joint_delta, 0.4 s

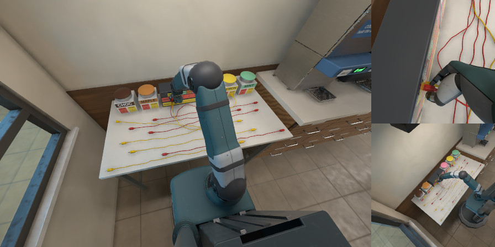R joints -9 39 95 25 128, 686 118 86, 54 57 -62, -14 -66 -73, 8, tips 12 32 123, 16 64 126, 7 45 62. Torso joints 612. Base. Head -12 55. Camera 11 158 733, 56 -12 -82, -21 -98 0

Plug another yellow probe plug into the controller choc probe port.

R509453557473469503t502497501i500501500m500496509 B500500500 E501500
